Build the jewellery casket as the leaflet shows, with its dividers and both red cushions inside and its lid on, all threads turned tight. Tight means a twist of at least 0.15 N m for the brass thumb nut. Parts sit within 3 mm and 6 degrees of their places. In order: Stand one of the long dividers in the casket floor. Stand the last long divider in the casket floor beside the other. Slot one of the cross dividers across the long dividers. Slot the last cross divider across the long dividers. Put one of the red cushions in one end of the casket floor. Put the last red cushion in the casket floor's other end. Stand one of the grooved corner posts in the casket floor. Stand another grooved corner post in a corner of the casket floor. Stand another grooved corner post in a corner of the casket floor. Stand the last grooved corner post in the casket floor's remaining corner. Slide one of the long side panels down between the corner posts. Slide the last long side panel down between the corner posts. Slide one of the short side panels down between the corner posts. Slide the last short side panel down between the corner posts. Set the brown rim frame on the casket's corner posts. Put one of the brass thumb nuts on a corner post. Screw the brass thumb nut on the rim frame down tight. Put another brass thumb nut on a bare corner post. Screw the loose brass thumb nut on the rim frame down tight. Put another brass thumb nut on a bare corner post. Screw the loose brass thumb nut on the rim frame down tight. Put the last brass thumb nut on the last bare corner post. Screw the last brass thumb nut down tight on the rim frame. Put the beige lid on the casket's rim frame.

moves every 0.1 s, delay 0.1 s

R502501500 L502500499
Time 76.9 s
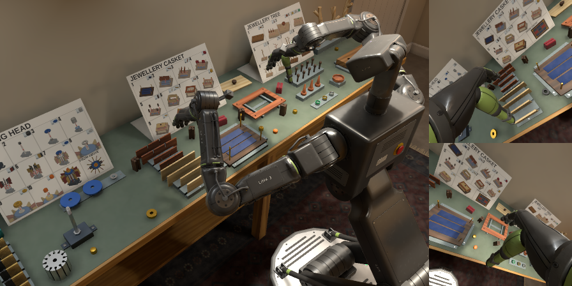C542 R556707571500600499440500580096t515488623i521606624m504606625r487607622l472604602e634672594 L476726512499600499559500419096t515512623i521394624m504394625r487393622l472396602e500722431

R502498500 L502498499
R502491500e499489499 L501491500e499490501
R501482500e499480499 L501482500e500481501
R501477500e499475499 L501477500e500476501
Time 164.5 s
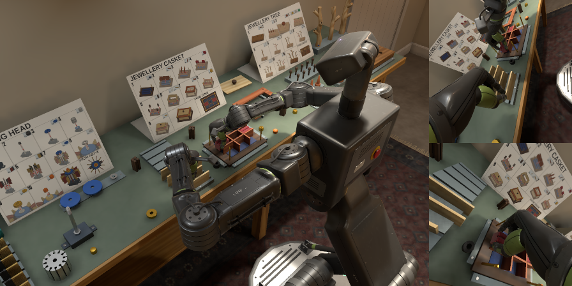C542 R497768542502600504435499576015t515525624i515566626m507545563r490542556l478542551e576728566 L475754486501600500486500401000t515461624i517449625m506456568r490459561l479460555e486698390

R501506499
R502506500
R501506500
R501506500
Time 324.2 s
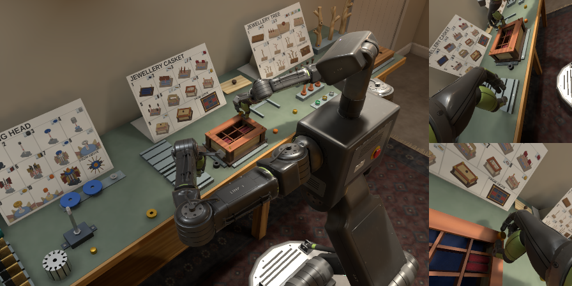C542 R522765584496600503438495578015t518526607i518567609m506545563r490542556l478541551e614712591 L480754491500600500486500401013t515467624i523439625m506439626r491460566l479461559e483699394

R501500500503450499500t499501500m500498507l500499504e528479507
R501500500502455499500m500499507r500499506l500499503
R500499501501462500500i500499499m500500505l500500502
R500499501501467500500r500500504
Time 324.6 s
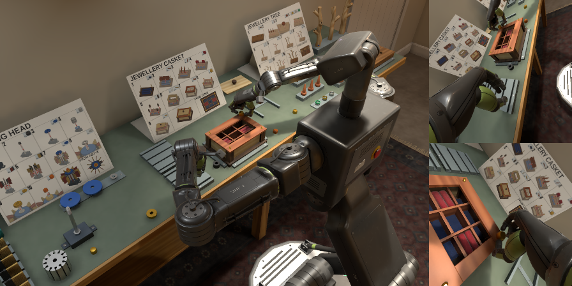C542 R522765583496600503402496519013t517527607i518567608m506543571r491540562l478540555e622705593 L480754491500600500486500401013t515467624i523439625m506439626r491460566l479461559e483699394

R501500501502468500500r500500502l500500502
R501500501502468500500m500500501r500500502
R501501500502468500500l500500502
R500500500502467499500e487520496
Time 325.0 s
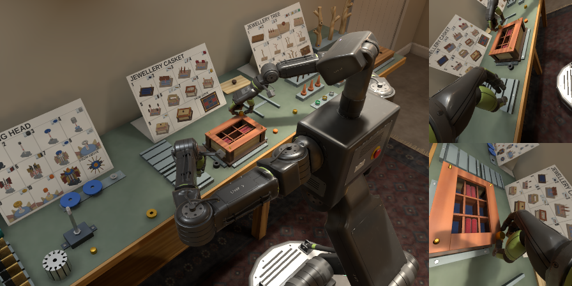C542 R522765584495600503404497472013t517527607i518567608m506543574r491540566l478539557e621706593 L480754491500600500486500401013t515467624i523439625m506439626r491460566l479461559e483699394

R501501499502461498500l501500502e477527493
R502502499502454498500
R501502499503449499500
R501501498503446498500
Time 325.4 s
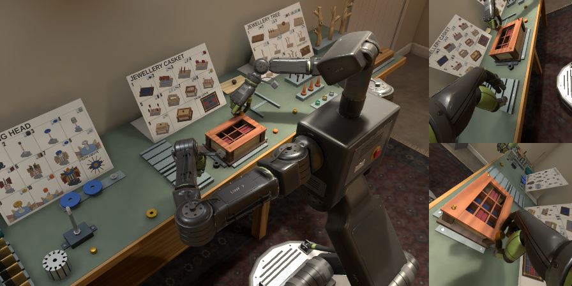C542 R522765584495600503446500416013t517527607i518567608m506543574r491540566l479539560e607714589 L480754491500600500486500401013t515467624i523439625m506439626r491460566l479461559e483699394

R501501498503451498500
R501500499503461499500e456485484
R502500500503475499500
R502499501502489499500
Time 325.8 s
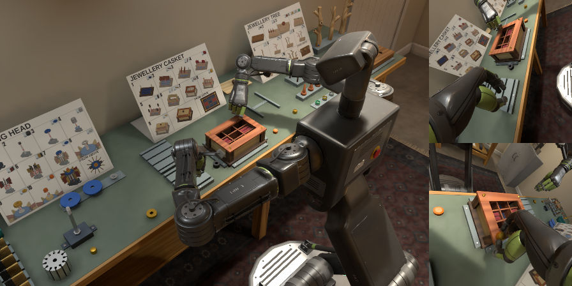C542 R522765583494600502501502400013t517527607i518567608m506543574r491540566l479539560e590710582 L480754491500600500486500401013t515467624i523439625m506439626r491460566l479461559e483699393

hold
hold
hold
hold
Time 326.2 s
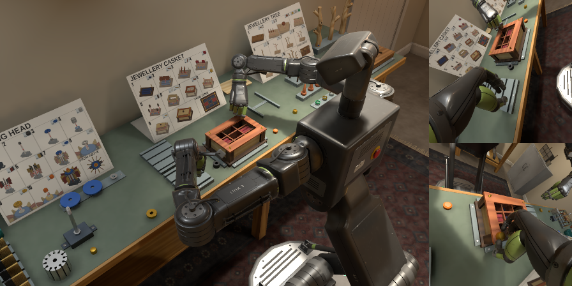C542 R522765583495600503504503400013t517527607i518567608m506543574r491540566l479539560e589710582 L480754491500600500486500401013t515467624i523439625m506439626r491460566l479461559e483699394

hold
R502501500500501500500t500505500i500495500
R502501500500504500500
R502501501499514501500t500502500i500495500
R502501500499526501500t500499500i500499500
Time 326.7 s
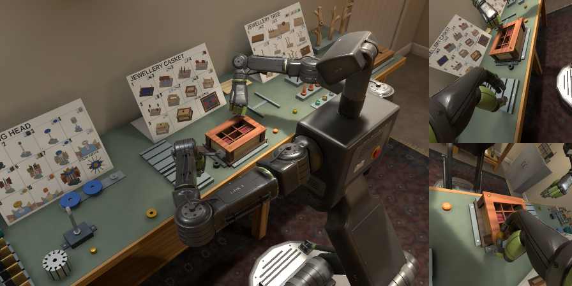C542 R522765583495600503489503401009t517529607i518563608m506543574r491540566l479539560e592711583 L480754491500600500486500401013t515467624i523439625m506439626r491460566l479461559e483699394

R502501501498540502500t501502498i501497498m500500499r499500499l500500499
R501501502497550502500t501507497i501494497m500500497r500500497l500500497e550503517
R501501502497552502500t502509496i502492496r500500497
R501500501497549503500i501492496m500500497r500500497l501500497e542490511
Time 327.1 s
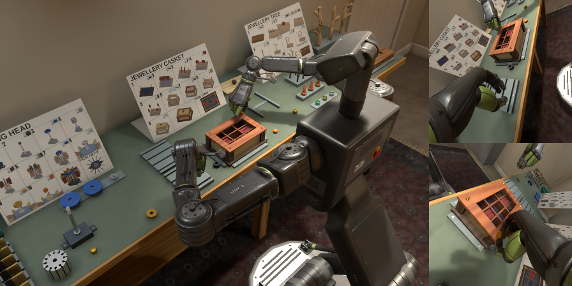C542 R522765583496600504433500425007t517531606i518562607m506543572r490540564l479540557e611712590 L480754491500600500486500401013t515467624i523439625m506439626r491460566l479461559e483699393

R501500501498544503500t501508497i501490496m500500497r500500497l501501498
R501500501498539502500m500500497r500500497l501501498
R501500501498536502500m500500497r500500497l500500498
R502500501497535502500m500500497r500500497l500500498e512498501
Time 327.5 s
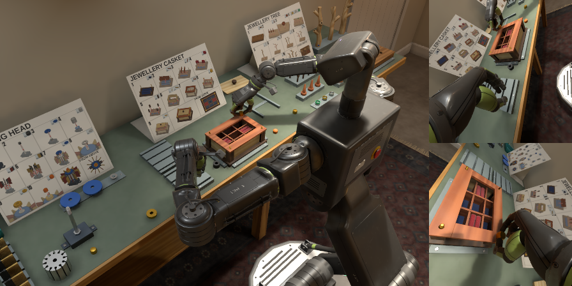C542 R522766583496600504403497477007t518531606i518562608m506543568r490540560l479540554e622707593 L480754491500600500486500401013t515467624i523439625m506439626r491460566l479461559e483699394

R502501500497535502500
R502501500498536502500i502490495m500500497r500501498l500501498
R502501500498538501500
R501501500497543502500
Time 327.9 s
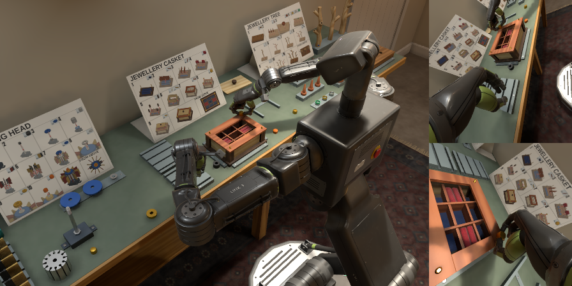C542 R522765584496600503405495530007t517531606i518562608m506543564r491541558l479541552e622710592 L480754491500600500486500401013t515467624i523439625m506439626r491460566l479461559e483699394

R501501500497548502500m500501498r499501499l500501499
R501502500497552502500
R501502500498552502500e460510490
R502502500498544501500m500501500r500501499
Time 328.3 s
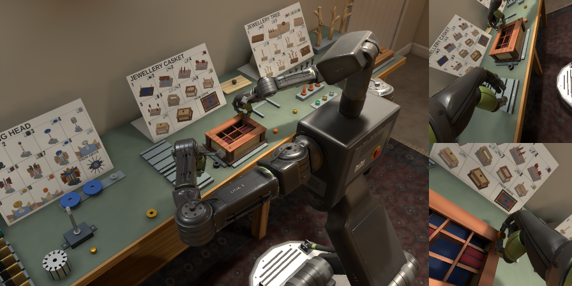C542 R522765584495600503450495587007t517531606i518562608m506544563r490542557l478542551e610716589 L480754491500600500486500401013t515467624i523439625m506439626r491460566l479461559e483699394

R502502500498533500500
R502502500499518500500
hold
hold
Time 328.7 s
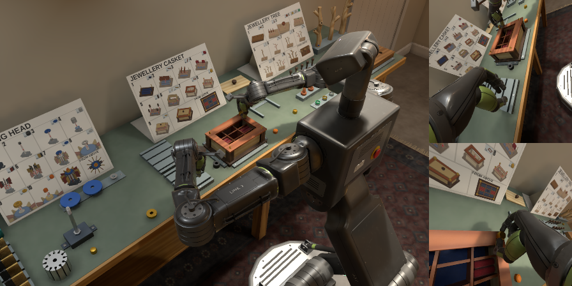C542 R522765584495600503479496598008t517531606i518562608m506545563r490542556l478542551e602718586 L480754491500600500486500401013t515467624i523439625m506439626r491460566l479461559e483699394

hold
R502501500500499500500t500505498i501493496
R502501500500496500500t500502499i500498499
R501501500501486500500t500499500i500501500
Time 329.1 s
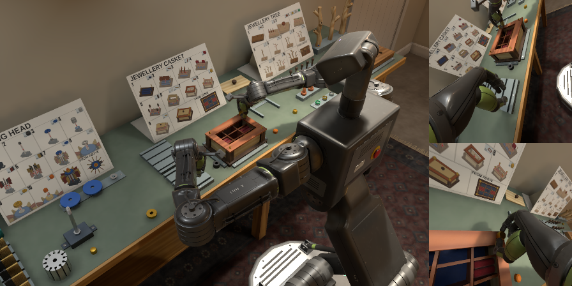C542 R522765584495600503477496597008t517531606i518563608m506545563r490542556l478542551e603718586 L480754491500600500486500401013t515467624i523439625m506439626r491460566l479461559e483699394

R501501500501474499500t500496500i500503500
R502501500502460499500t500495502i500503500e533487512
R501501500503450499500t499497501
R501500500503448499500t500499500i500502500m500499503r500499502l500499501
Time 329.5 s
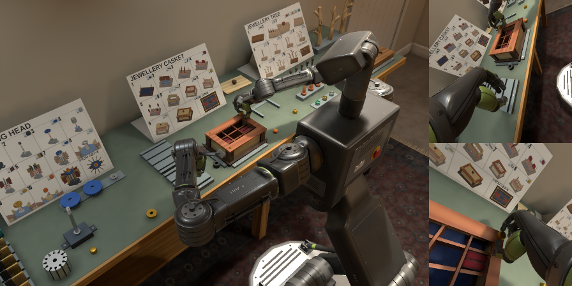C542 R522766584496600503423495564014t517527607i518566608m506545563r490542556l478542551e615714591 L480754491500600500486500401013t515467624i523439625m506439626r491460566l479461559e483699394

R501499499502449499500m500499507r500497503l500498505e527479507
R501499500502455499500m500498507r500499506l500499503
R500498501502462500500m500499507r500499504l501498504
R500500500501466500500r500500503l501498503
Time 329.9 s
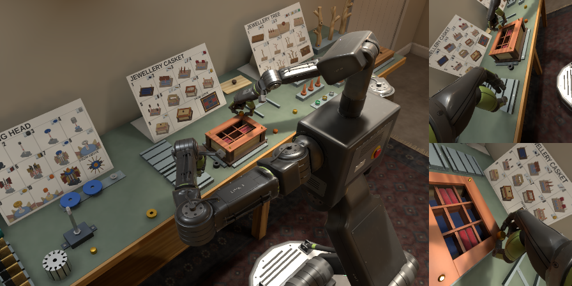C542 R523766584496600504400496506013t517527607i518567608m506543572r490540562l479539556e623708593 L480754491500600500486500401013t515467624i523439625m506439626r491460566l479461559e483699394

R500499501501467500500m500501503r500500502
R501500501502467500500r500500502l500500502
R500500500502466500500m500500501r500500502
R500501499502464499500r500500502l500500501e483519495
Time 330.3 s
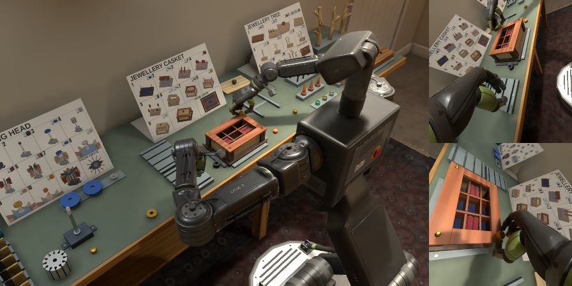C542 R522765584496600503407497463014t518527607i518567608m506544574r490540564l479539558e621708592 L480754491500600500486500401013t515467624i523439625m506439626r491460566l479461559e483699394

R501501499502458499500l500500501e475524492
R502502499502452498500r500500501
R501502499503448498500
R501500498503447499500
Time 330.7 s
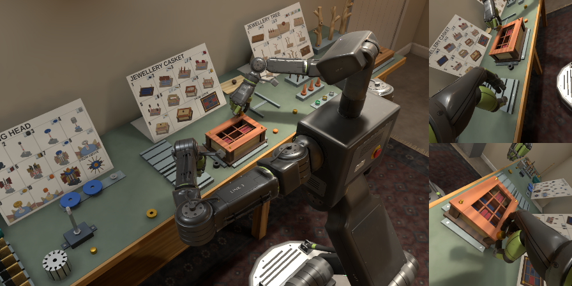C542 R522766584495600503451500413014t518527607i518567608m506543574r490540566l478539559e606715588 L480754491500600500486500401013t515467624i523439625m506439626r491460566l479461559e483699394

R501500498503454499500
R501500499503465498500
R502500500503480498500
R502500501502492499500
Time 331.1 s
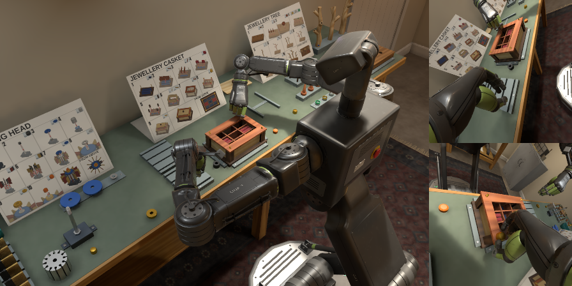C542 R522765583495600502503503400014t518526607i518567608m506543574r490540566l478539559e590712582 L480754491500600500486500401013t515467624i523439625m506439626r491460566l479461559e483699394

hold
hold
hold
hold
hold
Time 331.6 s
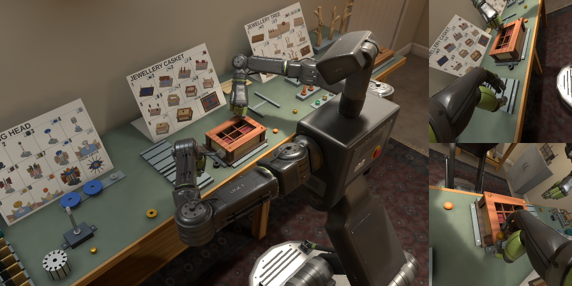C542 R522765583495600503503503400014t518526607i518567608m506543574r490540566l478539559e589712581 L480754491500600500486500401013t515467624i523439625m506439626r491460566l479461559e483699394

R502501500500501500500t500505500i500494500
R502500501500504501500
R502500501499514501500i500494500e516500508
R501501500498526501500t500498499i500499499
R501501501498540501500t500502498i501496497e541505516
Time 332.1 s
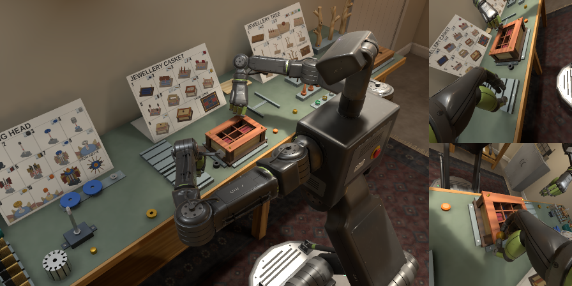C542 R522765584495600503489503401009t517529607i518563609m506543574r490540566l478539559e596713585 L480754491500600500486500401013t515467624i523439625m506439626r491460566l479461559e483699394

R501501501497550502500t501506497i502493496m500500497r500500497l501501498
R502500501497551503500t501509496i502490495
R502499501497549503500t501507497m500500497r500500497l501501497e545497510
R502500501497545503500t501508497i501489495m500500497r500500497
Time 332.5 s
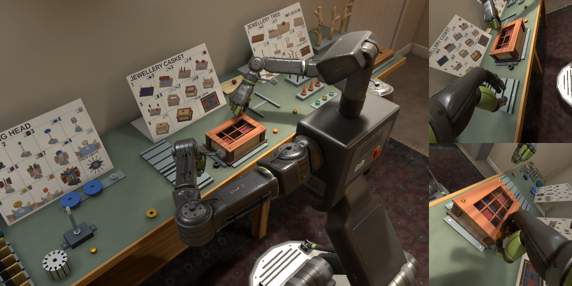C542 R522766583496600503427499432008t517530606i518563608m506543571r490540563l479540557e616715591 L480754491500600500486500401013t515467624i523439625m506439626r491460566l479461559e483699393

R501500501498541502500m500500497l500500498
R501500501498538502500m500500497r500500497l500500498
R501500501498537502500m500500497l500500498
R502500500498536502500m500500497r500501497l500501498
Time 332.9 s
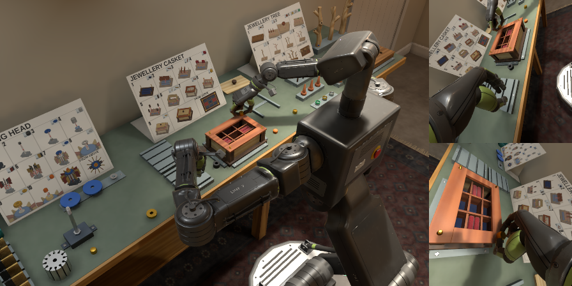C542 R522766584496600504400496492007t517531606i518563609m507543567r490540560l479540554e624712592 L480754491500600500486500401013t515467624i523439625m506439626r491460566l479461559e483699394

R502501500497537502500
R502501500497541502500m500501497l500501498
R502501500497546501500r500501498
R502501500497551502500
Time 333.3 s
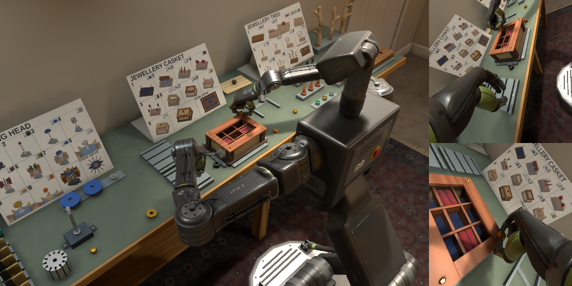C542 R522766584495600503410495543008t517531606i518563609m507544564r490541558l478541552e620716591 L480754491500600500486500401013t515467624i523439625m506439626r491460566l479461559e483699394

R502501500497554502500
R502501500498550502500m500501499r499502499l500501499e460509489
R502501500498541501500
R502501500499527500500
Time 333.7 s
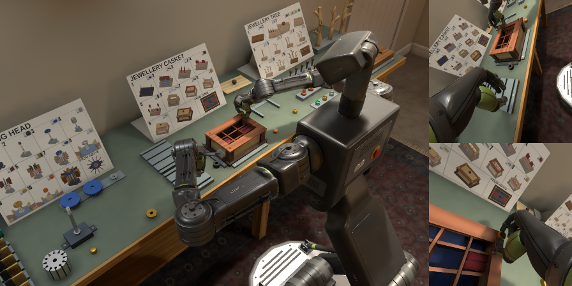C542 R522765584495600503469496595008t517531606i518563609m507545562r490543556l478542551e605721586 L480754491500600500486500401013t515467624i523439625m506439626r491460566l479461559e483699394

hold
R502501500500502500500
hold
hold
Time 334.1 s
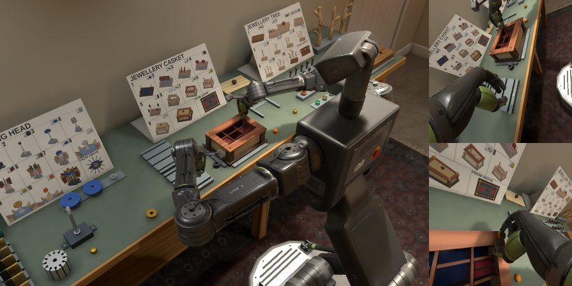C542 R522765584495600503479496598008t518531606i518563609m507545562r490543556l478542551e603722585 L480754491500600500486500401013t515467624i523439625m506439626r491460566l479461559e483699394

Rt500504498i501494497
R502501500500496500500t499500500i500499500
R502501500501486500500t500498500i500502500
R502501500501473500500t500495501i500504500
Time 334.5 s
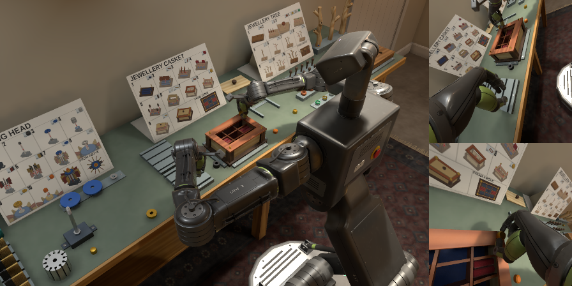C542 R522765584495600503471495596009t518530606i517564609m507545562r490543556l478542551e605722586 L480754491500600500486500401013t515467624i523439625m506439626r491460566l479461559e483699394

R502501500502459499500
R501500500502449499500t500498500i500504500m500500501e540484513
R501500500503446499500i500501499m500499505r500499502l500500503
R501500499503446499500t500501499m500499506r500498506l500499504e528479508
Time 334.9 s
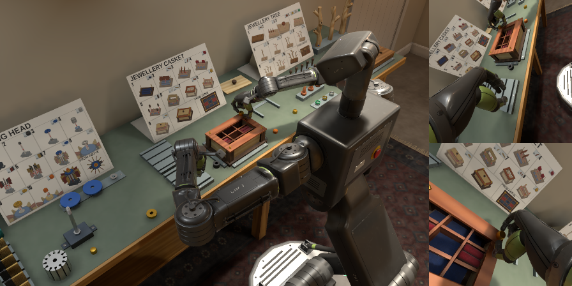C542 R523766584496600503417495556015t518526607i518568609m507545564r490543556l478542551e619717591 L480754491500600500486500401013t515467624i523439625m506439626r491460566l479461559e483699394

R500500499502452499500m500500506r500499505l501497506
R500498500502459501500m500500506r500497504l501498503
R500499500502463501500m500499505r500498504l500500502
R501499501502464500500m500499504l500500502
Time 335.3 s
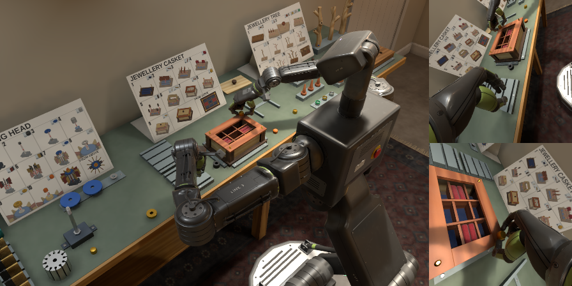C542 R523766584496600504400496495014t518527606i518567608m507544572r490539563l478540556e624711592 L480754491500600500486500401013t515467624i523439625m506439626r491460566l479461559e483699394

R500499501501465500500
R500500500501464500500r500501501
R501501499502460499500r500501501l501500501
R501501499503454499500r500501501e465510493
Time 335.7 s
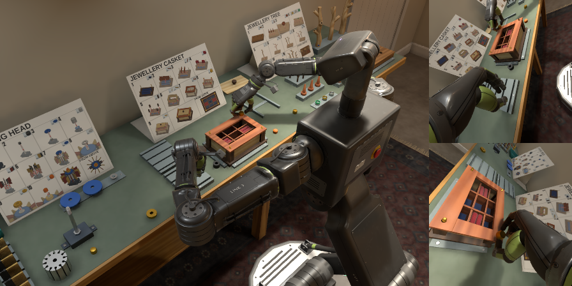C542 R523765584496600503418498443013t518527606i518567608m507543574r490540565l478540558e617713591 L480754491500600500486500401013t515467624i523439625m506439626r491460566l479461559e483699394

R501501498503449498500
R501501498503446498500r500500501l500499501
R501500499503450499500
R501501499503460499500
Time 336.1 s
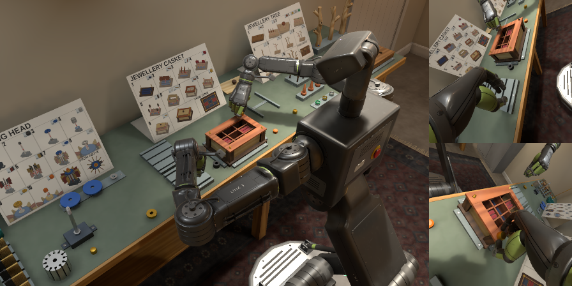C542 R522765584494600502479501402013t518527606i518567608m507544574r490540566l479539560e597714585 L480754491500600500486500401013t515467624i523439625m506439626r491460566l479461559e483699394

R502501499502474498500
R502500500502488499500
hold
hold
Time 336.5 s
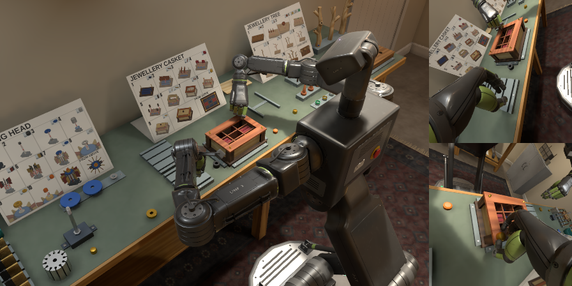C542 R522765583495600503503503400014t518527606i518567608m507544574r490540566l478539560e590712582 L480754491500600500486500401013t515467624i523439625m506439626r491460566l479461559e483699394

hold
hold
hold
hold
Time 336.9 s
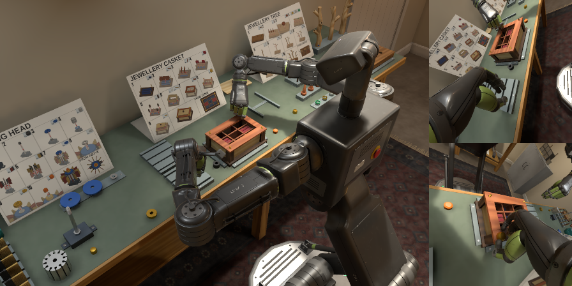C542 R522765583495600503503503400014t518527606i518567608m507544574r490540566l478539560e590712582 L480754491500600500486500401013t515467624i523439625m506439626r491460566l479461559e483699394

Rt500505500i500495499
R501501500499503500500
R501501500499514500500t500503500i501495500
R501501500499526501500t500498500i501495500e527502513
R502500500498540502500t500500499i500499499
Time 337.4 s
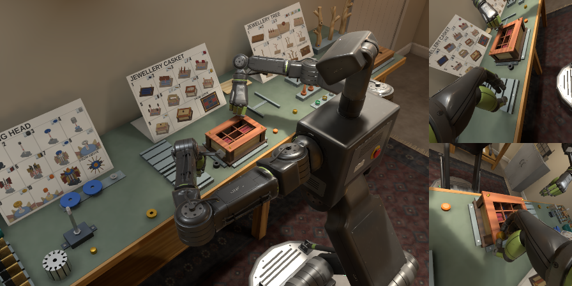C542 R522765584495600503489503401009t517529607i518563608m507544574r490540566l478539560e596713585 L480754491500600500486500401013t515467624i523439625m506439626r491460566l479461559e483699394

R502500501497550502500t500505498i500496498m500500498r500501498l501501498
R501500502497552503500t501509496i501494496m500500497r500500497e550502514
R501500502497550503500t501508497i501492496m500500497r500500497l501500497
R501500501497545503500t501509497i502490496m500500497r500500497l500500497
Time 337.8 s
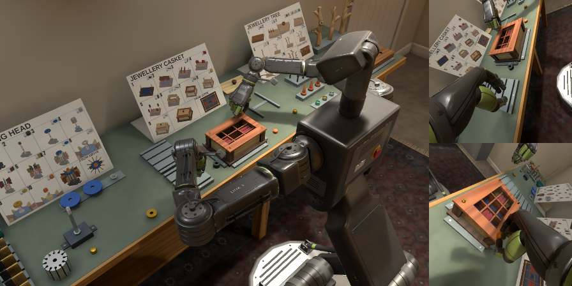C542 R522766583496600504421499439008t518530606i518563608m507544571r490540564l479540557e616715591 L480754491500600500486500401013t515467624i523439625m506439626r491460566l479461559e483699393

R501500501498541502500i502490495m500500497r500500497
R501500501498538502500m500500497r500500497l500500498
R501500500497536502500m500500497r500500497l501501498
R501501500497536502500
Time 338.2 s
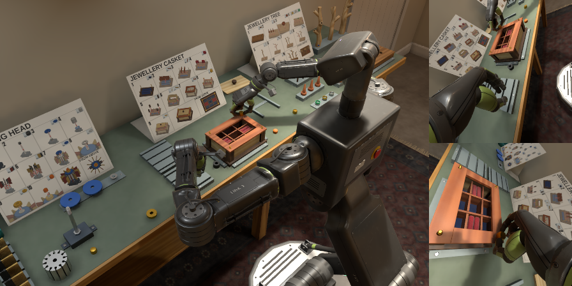C542 R522766583496600504401496486008t518531606i518563608m507544568r490540560l479540555e624712592 L480754491500600500486500401013t515467624i523439625m506439626r491460566l479461559e483699394

R501501500498537502500m500500497r500501497l500501498
R501501500498541502500
R501501500497547502500
R501501500497551502500i502489494m500501498r500501499l500501498
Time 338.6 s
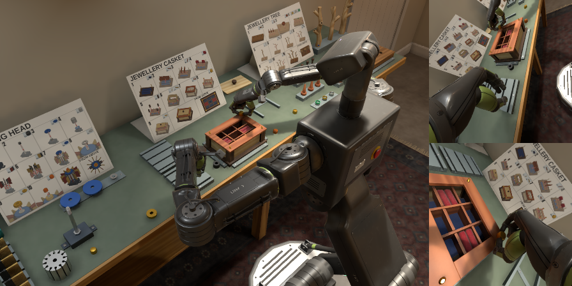C542 R522766584495600503410495543007t518531606i518563608m507544565r490541558l478541553e620717591 L480754491500600500486500401013t515467624i523439625m506439626r491460566l479461559e483699394

R501502500497554502500
R501502500497550502500
R502502500498541501500r499501499
R502502500499527500500
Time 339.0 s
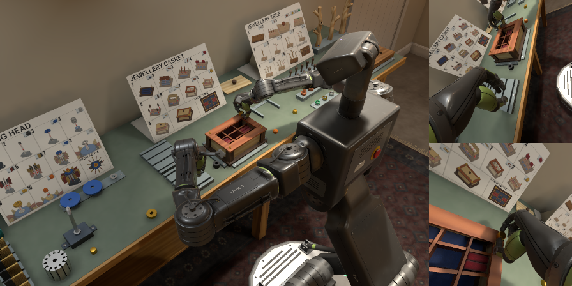C542 R522765584494600503469495595008t518531606i518563608m507545563r490542557l478542551e606723586 L480754491500600500486500401013t515467624i523439625m506439626r491460566l479461559e483699394

R502502500500512499500e487498496
Rt500507497i501490494r500501499
Rt500506498i501491495
Rt500505498i501492495
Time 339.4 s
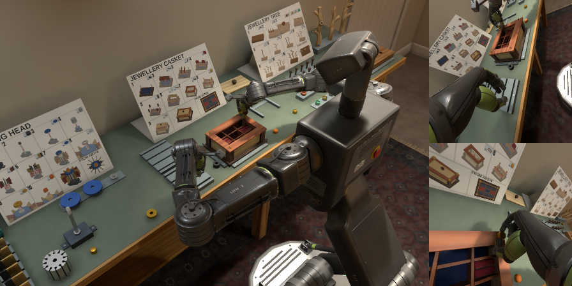C542 R522765584495600503479496598008t518531606i518563608m507545563r490543556l478542551e602723585 L480754491500600500486500401013t515467624i523439625m506439626r491460566l479461559e483699394

Rt500502499i501496498
R502501499500499500500t499500500i501500500
R502501500500492500500t500498500i500502500
R502501500501480500500t499495501i499504500
R502501500502466499500t500496501
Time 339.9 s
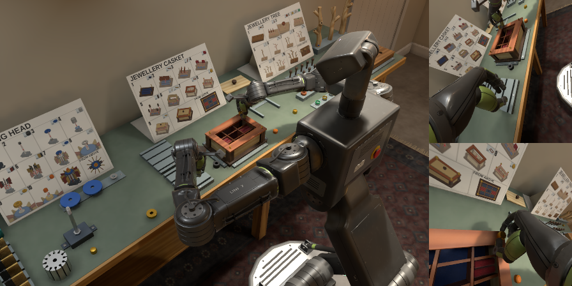C542 R522766584495600503471496595010t518530606i518564608m507545563r490543556l478542551e606722586 L480754491500600500486500401013t515467624i523439625m506439626r491460566l479461559e483699394

R501500500502454499500t500498500m500500501r500499501e536486513
R501499500502448499500m500499505r500498504l500499501
R501499500502446499500m500498507l501498505
R500499500502450499500m500499507r500499507l501497505e522479507
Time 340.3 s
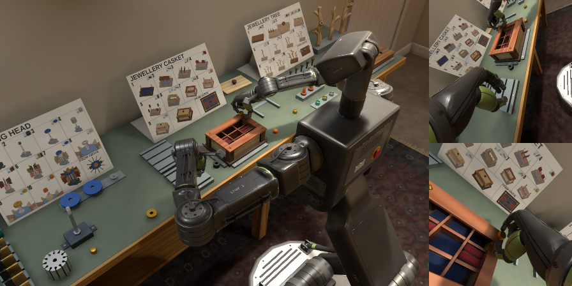C542 R523766584496600503417495555014t518527606i517567608m507544566r490541558l478541551e621717591 L480754491500600500486500401013t515467624i523439625m506439626r491460566l479461559e483699394

R500499500502457500500t499500500i500500499m500500506l501499506
R500499500502462501500r500500504
R500500501502464500500r500500502l500500503
R501500501502465499500r500500502
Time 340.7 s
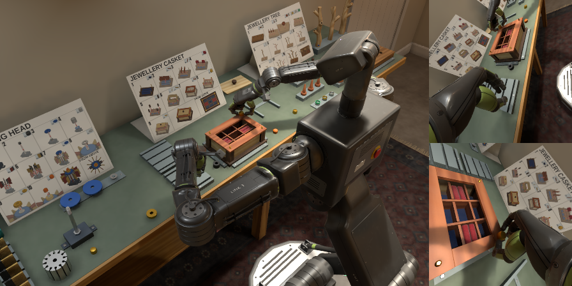C542 R522766583496600504400496495014t517527606i517567607m507543573r490541564l479539558e623711592 L480754491500600500486500401013t515467624i523439625m506439626r491460566l479461559e483699394

R501500500501465499500
R501500500501463499500
R500500499502457499500m500500501e471513493
R501501498503451499500
